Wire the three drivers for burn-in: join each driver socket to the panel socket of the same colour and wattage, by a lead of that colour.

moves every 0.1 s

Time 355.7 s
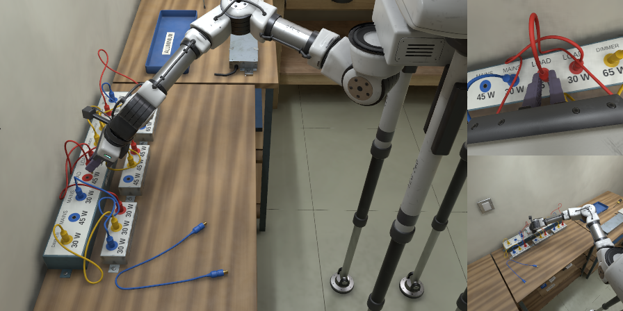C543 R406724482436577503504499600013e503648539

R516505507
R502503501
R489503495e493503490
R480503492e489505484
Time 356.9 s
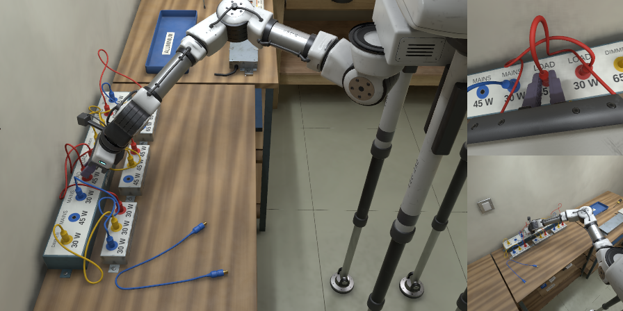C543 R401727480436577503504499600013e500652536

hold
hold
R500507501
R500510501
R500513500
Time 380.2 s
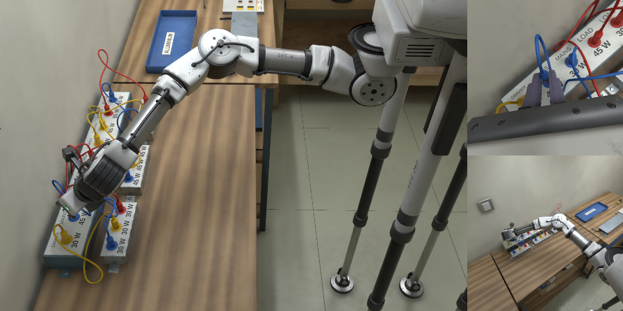C543 R400720447444575535553500585013e489649491

hold
hold
R500501500
hold
R500501500
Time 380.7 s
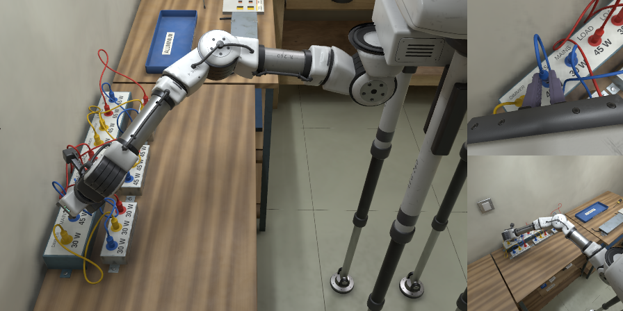C543 R400721447444575535554500584013e489649491

R500506499
R500511499501500500500
R500512499
R500510500
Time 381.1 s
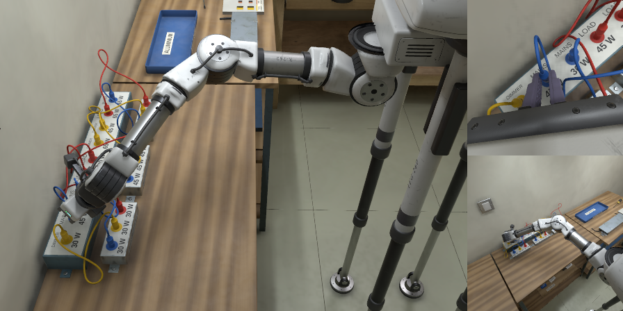C543 R400724446444575536554500584013e489651490

R500508500
R500507500
R500506500
R500506500
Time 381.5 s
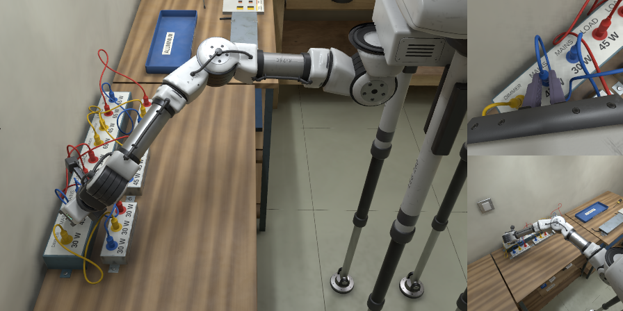C543 R400726446444575536554500584013e489653490

hold
hold
hold
R500508501
R500511501
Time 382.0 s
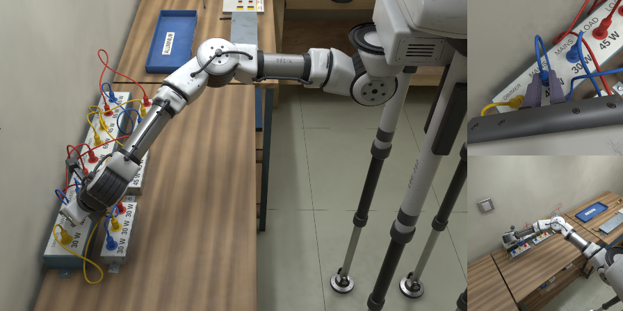C543 R400727446444575536554500584013e489654490

R500513501e499504497
R500515501
R500517501
R500520501
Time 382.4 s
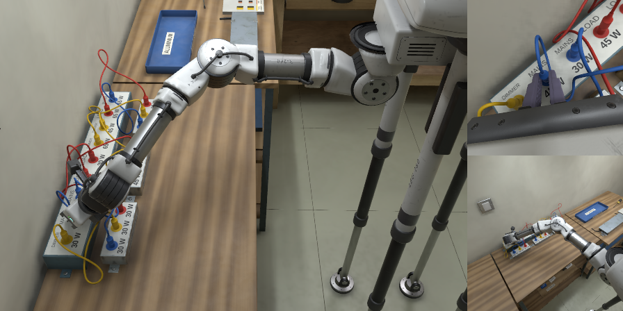C543 R400729446443574536554500584013e489654489

R500521501
R500521501
hold
hold
R500515501
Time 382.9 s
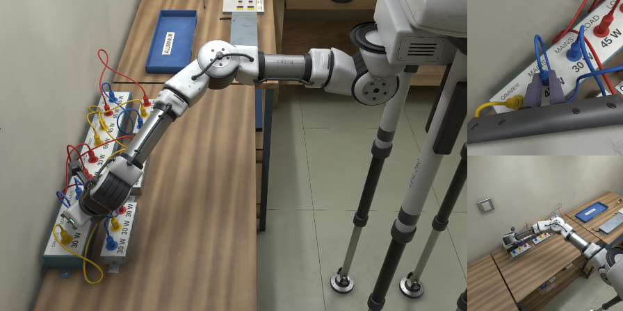C543 R400729446442573537554500584013e488655488

R500509501
R500504501
R500499501
hold
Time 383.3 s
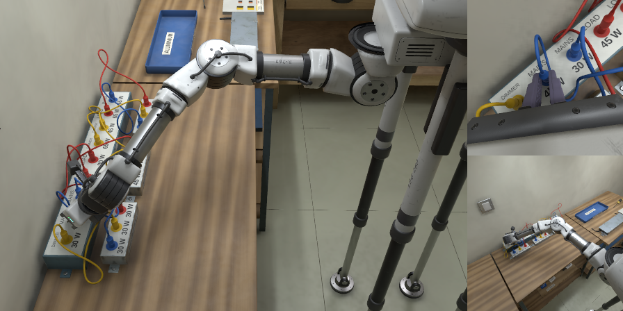C543 R400729446444574536554500584013e488654490

hold
hold
R500499500500500499515
hold
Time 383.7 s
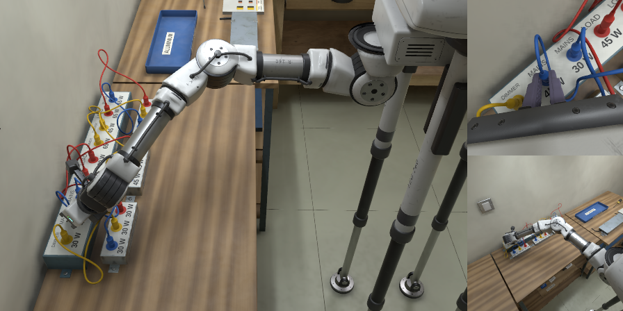C543 R400728446445575535553500584013e488654490

hold
hold
hold
hold
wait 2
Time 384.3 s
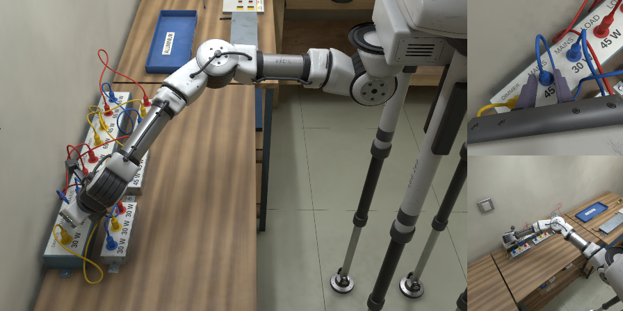C543 R400728446445575535554500584028e488654490

hold
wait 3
R509490495e502488500
R518478490e503479501
R525464484e505471501
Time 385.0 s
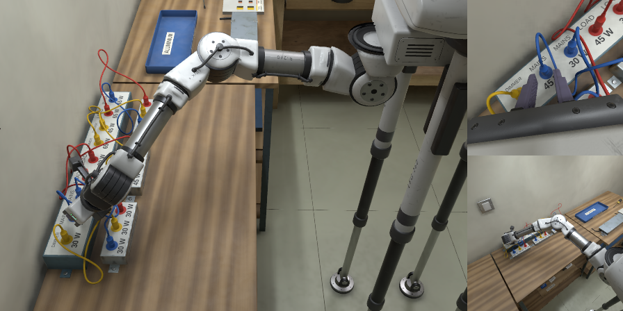C543 R405723444445575535553500585028e489650490

R530459481e507470502
R534454478e506475503
R537451477e506480504
R536450477e504487503
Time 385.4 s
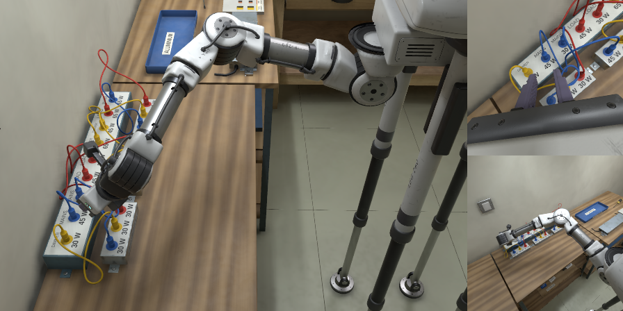C543 R419704435444575535553500585028e492639491

R534453478e504488499
R529461481e502494498
R523469485e501496496
R513482491
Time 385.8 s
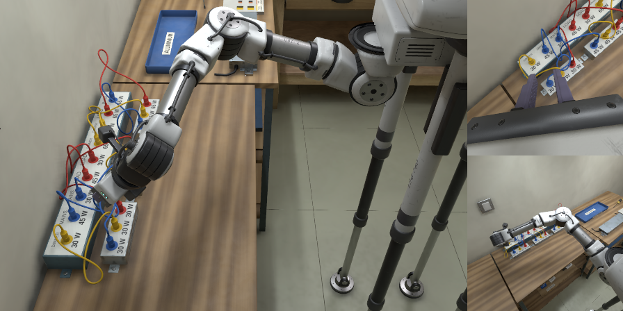C543 R430689427445575535553500585028e493636491

R505493497
hold
hold
hold
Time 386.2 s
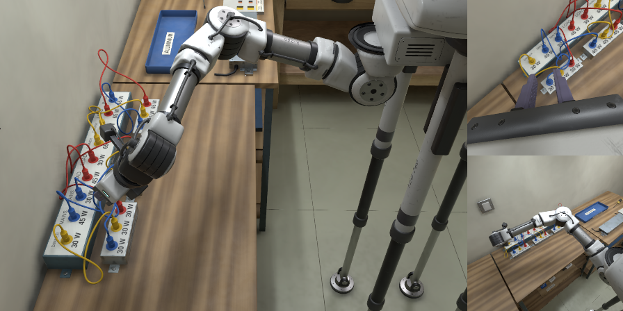C543 R430688427445575535553500585028e493636491

hold
hold
hold
hold
